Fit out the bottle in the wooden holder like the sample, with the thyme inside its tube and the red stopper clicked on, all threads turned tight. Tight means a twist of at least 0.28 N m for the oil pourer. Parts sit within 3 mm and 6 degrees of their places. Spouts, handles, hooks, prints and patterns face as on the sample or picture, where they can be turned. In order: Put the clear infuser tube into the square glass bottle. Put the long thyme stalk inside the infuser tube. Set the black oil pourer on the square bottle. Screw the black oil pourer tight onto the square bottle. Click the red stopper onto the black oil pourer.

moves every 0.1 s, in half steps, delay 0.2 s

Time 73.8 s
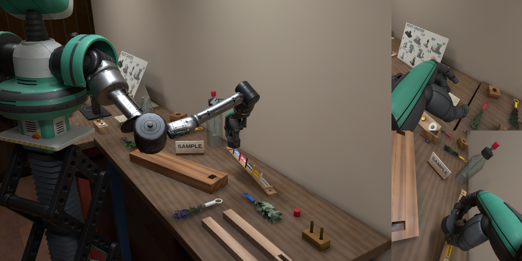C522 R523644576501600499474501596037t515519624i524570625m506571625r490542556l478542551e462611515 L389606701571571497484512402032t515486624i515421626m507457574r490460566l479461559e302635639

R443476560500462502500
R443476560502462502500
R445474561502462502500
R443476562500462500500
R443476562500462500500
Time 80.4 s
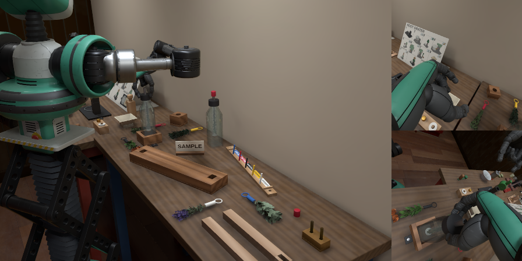C522 R437628666504600501409503541037t515519624i524570626m507571625r490543556l478542551e487576582 L389606700571571497484512402032t515486624i515421626m507457574r490460566l479461559e302635639

R503508504500594500500
R502508502500594500500
R502508502500596500500
R505508503500600500500
R505508503500606498500
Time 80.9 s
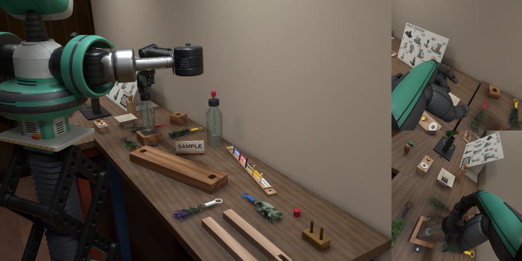C522 R437628666503600498471503596037t515519624i524570626m507571625r490543556l478542551e490573573 L389606700571571497484512402032t515486624i515421626m507457574r490460566l479461559e302635639

R505508503498610498500
R505508503498610498500
R504508501500598498500e464506581
R504508501499560496500
hold
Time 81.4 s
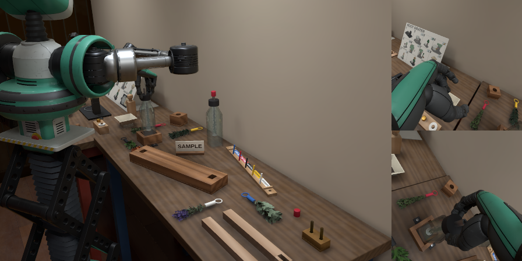C522 R438628667501600496560503580037t515518625i523570626m507571625r490543556l478542551e486575587 L389606700571571497484512402032t515486624i515421626m507457574r490460566l479461559e302635639

hold
hold
hold
hold
R502508500500500500500t502519496i499493498m499490496
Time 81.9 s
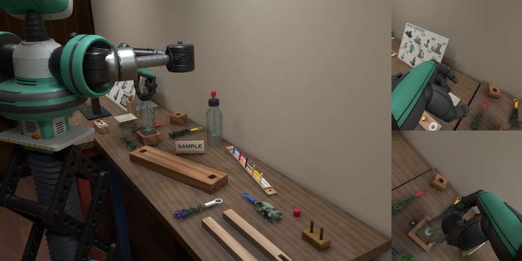C522 R438628667501600496573502569037t515518625i523570626m507571625r490543556l478542551e483575593 L389606700571571497484512402032t515486624i515421626m507457574r490460566l479461559e301635639

R502508500500498500500t501507499i500497499m500496499
R502508500498496500500t500499500i500501500m500501500
R502506500498496500500t500499500
R502506500500496500500t500499500i500502500m500502500
R502506500500488500500t500499500i500503500m500503500
R500502500500454500500t500496500i500507500m500506500r500500501l500500501
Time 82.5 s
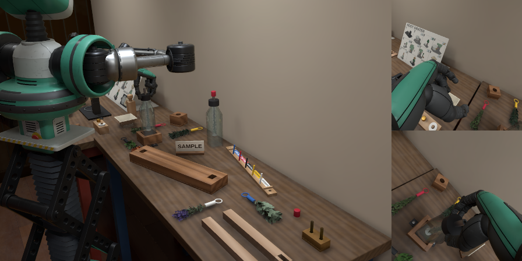C522 R438629667501600495571503570040t516516624i524571625m507572625r490543556l478542551e483575593 L389606701571571497484512402032t515486624i515421626m507457574r490460566l479461559e301635639

R500500500500416500500t499492500i500511500m500510500r500499502l500500503
R500498498500396502500r500498506l500499503e530492420
R500498498500394502500t499497500r500499504l501498505
R500498500502396502500t500501500l500499503
R500498500502400502500t500503500r500500502
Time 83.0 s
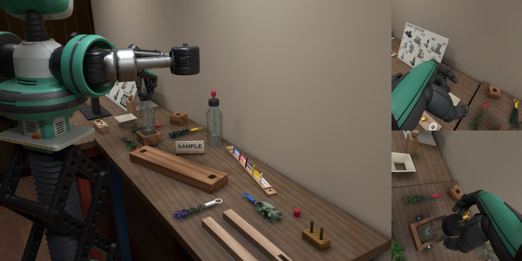C522 R438630667503600495527504596057t515509625i524581625m507581625r490541559l478541553e488574581 L389606701571571497484512402032t515486624i515421626m507457574r490460566l479461559e301635639

R500496500503404504500r500500502l500500502
R500498500503406504500
R500498500500404502500r500500502
R500498500500400502500r500500502l501500501e489514542
R498498500500396502500r500500502l501500501
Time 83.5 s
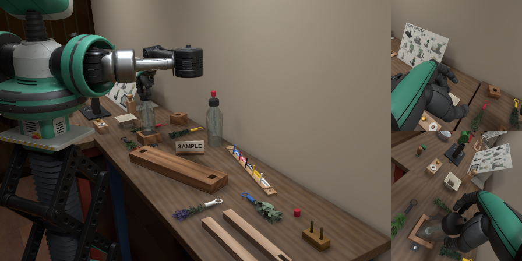C522 R438630666504600499443503582057t515511625i524583625m507583625r490541563l478540557e490575573 L389606701571571497484512402032t515486624i515421626m507457574r490460566l479461559e301635639

R498500500500394502500
R498500498500394502500r500499501l500499501e468510580
R500500498500392502500
R502500498500392500500
R502500500500392500500e448494581
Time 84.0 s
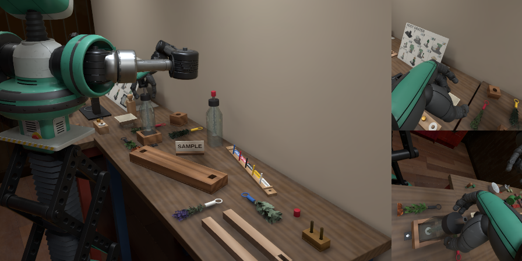C522 R438629666502600502400502503057t515511625i524583625m507583625r490541565l479540559e485579588 L389606701571571497484512402032t515486624i515421626m507457574r490460566l479461559e301635639

R500500500500392500500
R500500500500392498500e446480565
R500500500500392498500e447456559
R502498500502392498500e453436548
R504498501502392498500e457436537
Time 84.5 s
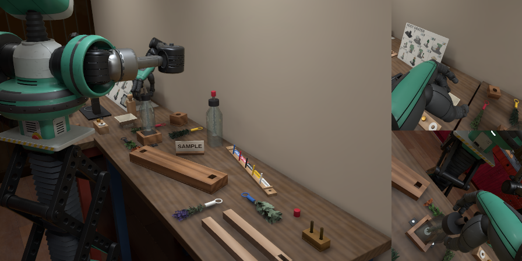C522 R438629666497600502441500419057t515511625i524583625m507583625r490540566l478539559e472577608 L389606701571571497484512402032t515486624i515421626m507457574r490460566l479461559e302635639

R504500499500394498500e466450526
R502498500500412500500
R502500500500452500500
hold
hold
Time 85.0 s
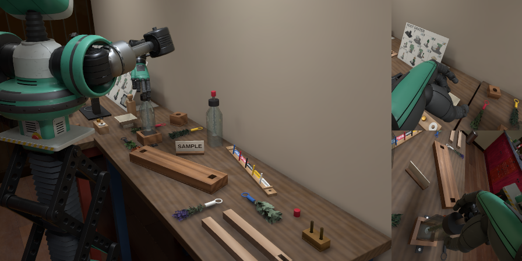C522 R438629666496600499528501404057t515511625i524583625m507583625r490540566l478539559e463564616 L389606701571571497484512402032t515486624i515421626m507457574r490460566l479461559e302635639

hold
R498498500500502498500t500505500i500495500m499495500e494490503
R498496498499504496500e494484501
R498496498499504494500i500495500m500495500e492482501
R498498498499504496500t500504500i500495500m500495500e492486503
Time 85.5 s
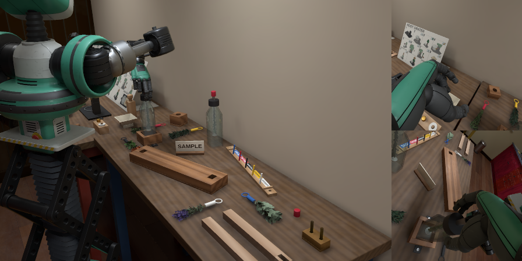C522 R439630666496600499534500406055t515511625i524582625m507582625r490540566l478539559e462564617 L389606701571571497484512402032t515486624i515421626m507457574r490460566l479461559e301635639

R500498500500504498500t500504500i500495500m500495500
R500498500500504498500t500504500i500495500m500495500
R500498500500504498500t500504500i500495500m500495500
R500500500500504500500t500499500i500495500m500495500
Rt500503500i500499500m500499500
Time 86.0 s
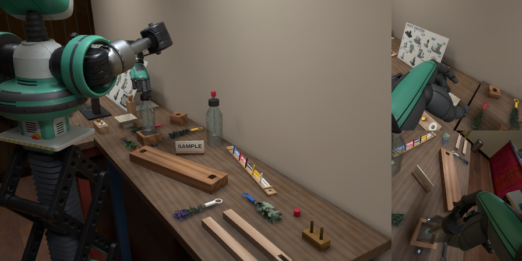C522 R438629666500600499531499405041t515517625i524574625m506574625r490540566l478539559e461561617 L389606701571571497484512402032t515486624i515421626m507457574r490460566l479461559e302635639

R500502500500504500500t501506499r500500498l501501498
R500504500t501508499i500499499m500499499r500500497
Rl501500497
Rt501505499i499497499m500497499r500500497l500500498
Ri499497500r500501498l500500498
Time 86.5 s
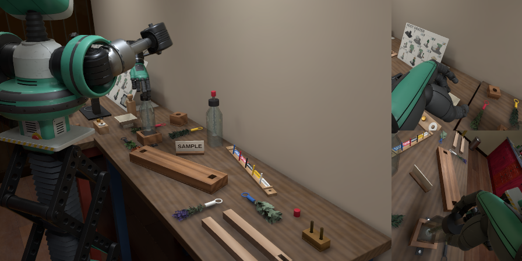C522 R438629666500600499528499404039t515519624i524573625m506573625r490540564l479540558e461561618 L389606701571571497484512402032t515486624i515421626m507457574r490460566l479461559e302635639

Rt501504500
R500500500500498500500t500502500i500499500m500499500r500500501l500500501
R500500500500496500500t500500501i501501500m500501500
R500500500500494500500t500499500i501502500m500502500
Rt500498500i500503500m500503500
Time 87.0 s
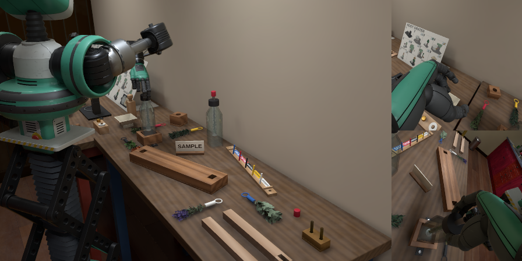C522 R438629666500600499528499404039t515518624i524572625m506573625r490541562l479540556e461561617 L389606701571571497484512402032t515486624i515421626m507457574r490460566l479461559e302635639

R500500500500496500500t500498500i500503500m500503500
R500500500500492500500t500495500i500506500m500506500r500500501
R500500498500478500500t500494500i500507500m500507500r500500502l500500501
R497500496502468500500l500500502e513524494
R497500496502478500500r500500502
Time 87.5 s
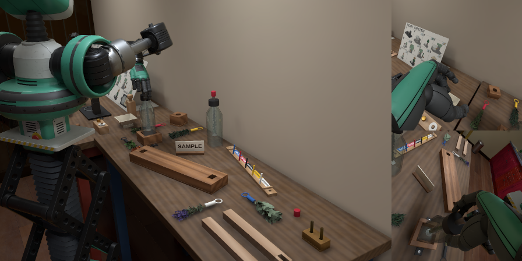C522 R438629666500600498533499406046t515515625i524577625m506577625r490540563l479539557e461561618 L389606701571571497484512402032t515486624i515421626m507457574r490460566l479461559e302635639

hold
Rr500500501l501500501
hold
hold
hold
Rt500505500i500495500m500495500
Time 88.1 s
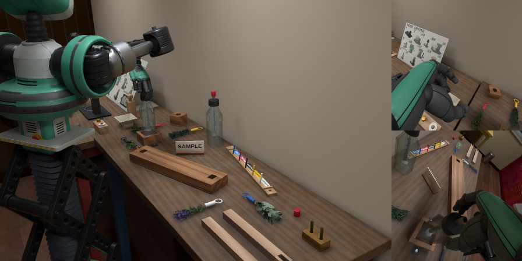C522 R438629665500600499546499411057t515510625i524582625m506582625r490540566l479539559e462564617 L389606701571571497484512402032t515486624i515421626m507457574r490460566l479461559e302636639

R500498500
R500498500498502500500i500495500
R500498502498504500500t500504500i500495500m500495500
R500498500500504500500t500504500i500495500m500495500e496492503
R500498500500504500500t500504500i500495500e496486501
R500498500500504500500t500505500i500495500m500495500e496482499
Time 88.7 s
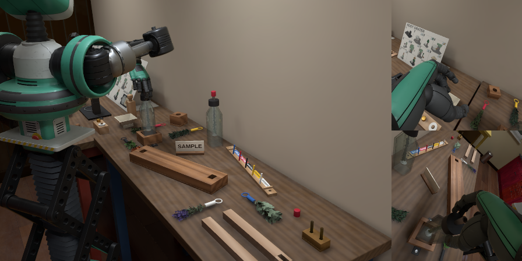C522 R438629666500600498545499411045t515516625i524575625m506576625r490540566l479539559e462564617 L389606701571571497484512402032t515486624i515421626m507457574r490460566l479461559e302636639

R500500500500504500500t500499500i499500500m500495500e496484499
R500502498500504500500t500501500i499499500m500500501e496488501
R500504500500504500500t501506499i499497500m500500499r500500499l500500499e496490501
Rt501508499r500500497l500500498e498496500
Ri500497499m500498499l500500497
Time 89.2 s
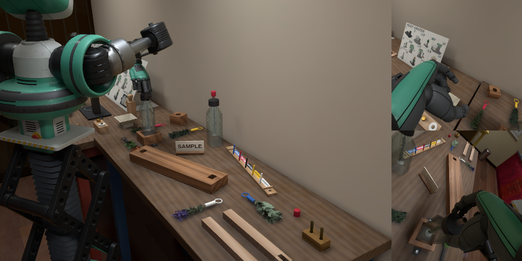C522 R438629665500600499541499409041t514516625i523572626m506572626r490540566l479539559e461561617 L389606701571571497484512402032t515486624i515421626m507457574r490460566l479461559e301635639

Ri500496499r500500497
Rr500501498l500501498
Rt501504500i500497500m500498500
R500500500500498500500t500501500i500499500m500499500r500500501l500500501
R500500500500496500500t500499500i500501500m500501500
R500500500500496500500t500499500i500502500m500502500e504508497
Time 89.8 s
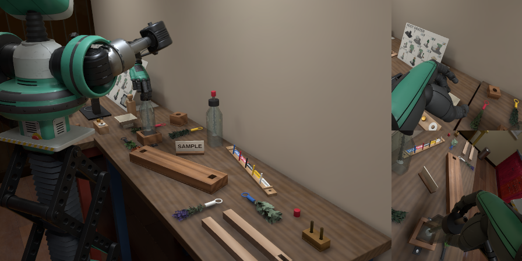C522 R438629666500600499541499409039t515518625i524572626m506572625r490541562l479540556e460560617 L389606701571571497484512402032t515486624i515421626m507457574r490460566l479461559e302636639

R502500500500496500500t500498500i500502500m500503500e508516497
R502500498500494500500t500498500i500503500m500503500e510522496
Rt500495500i500507500m500506500e510526496
Rt500493500i500508500m500507500r500500502l500500501
Rt500495500m500506500
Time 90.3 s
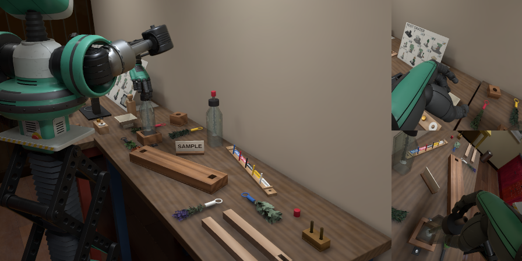C522 R438630665500600499545499411045t515515625i524576626m506576625r490540563l479540557e462563617 L389607701571571497484512402032t515486624i515421626m507457574r490460566l479461559e301635639

Rt501498500l500500502
R498500500r500500501
Rt501504500i500497500m500497500r500500501
Rt500505500i500495500m500495500
R500498500500502500500m500495500
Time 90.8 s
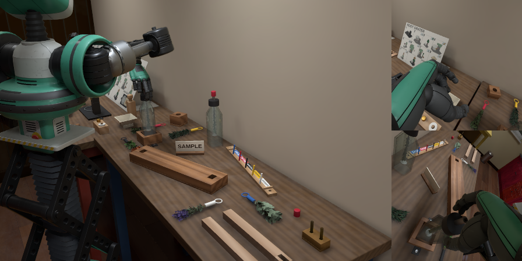C522 R438629665500600499545499411057t515510625i524583626m506582625r490540565l478540559e462565617 L389606701571571497484512402032t515486624i515421626m507457574r490460566l479461559e301635639

R500498498500504500500t500504500i500495500m500495500e498490500
R500498498t500504500i500494500m500495500e496482501
R500498500500504500500t500504500i500494500m500495500e494480501
Rt500499500i500494500m500495500e496488501
R500496500500504500500i500494500m500495500
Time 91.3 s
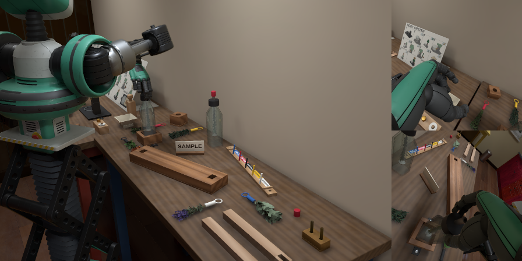C522 R438629665500600499543499410043t515516625i524574626m506575625r490540566l478540559e462563617 L389606701571571497484512402032t515486624i515421626m507457574r490460566l479461559e301635639

R500500498500504500500i500499500m500495500e496492503
R500500500500504500500t500503499i499498499m500499499e496490501
R500502500500504500500t500508499i499498499r500500498l501500499
Ri500497499r500500497l501500498
Rt501506500i500496500m500498500
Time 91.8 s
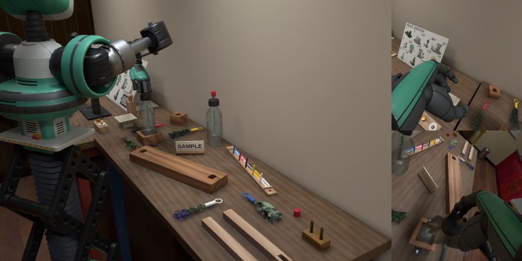C522 R438629665500600499540499408040t515515624i524571626m506571625r490540566l478540559e461560617 L389606701571571497484512402032t515486624i515421626m507457574r490460566l479461559e302635639

R500500500t501505500r500500497l500500498
Rl500500498
Rt501503499i499497499
R500500500500498500500t500501500i500499500m500499500r500500501l500500501
R500500500500496500500t500499500i500501500m500501500
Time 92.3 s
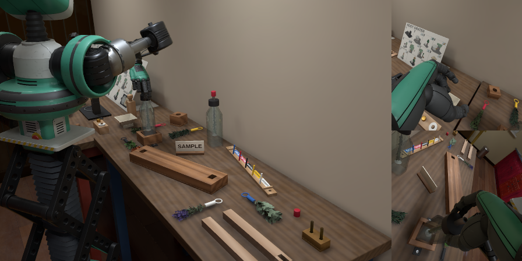C522 R438629665500600499539499408039t515516625i524571626m506571625r491540562l479540556e461560617 L389606701571571497484512402032t515486624i515421626m507457574r490460566l479461559e302635639

R500500500500496500500t500499500i500502500m500502500
R500500500500496500500t500498500i500502500m500503500
R500500500500494500500t500498500i500503500m500503500e504506497
Rt500495500i500507500m500507500r500500501e506512497
Rt500494500i500510500m500509500r500500502l500500501
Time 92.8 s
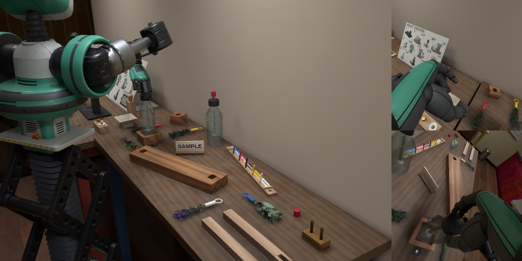C522 R438630665500600498542499409043t515514624i524573626m506573625r491540563l479540557e460560617 L389606701571571497484512402032t515486624i515421626m507457574r490460566l479461559e302635639

Rt500497500
Rr500500502l500500501
Rl500500501
Rt501505500i500498500m500497500l500499501
Rt501506500i500496500m500495500
R500498500500502500500m500495500
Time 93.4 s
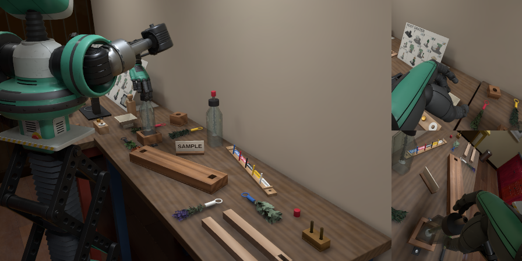C522 R438630665500600498544499410058t514510624i524583626m506583625r491540565l478540559e461562617 L389606701571571497484512402032t515486624i515421626m507457574r490460566l479461559e301635639

Rt500504500i500495500m500495500e496488501
R498498500500504500500t500504500i500494500m500495500
R498498500500504500500t500499500i500494500m500495500
R500498498500504500500i500493500m500495500
R502498500500504500500i500493500m500495500
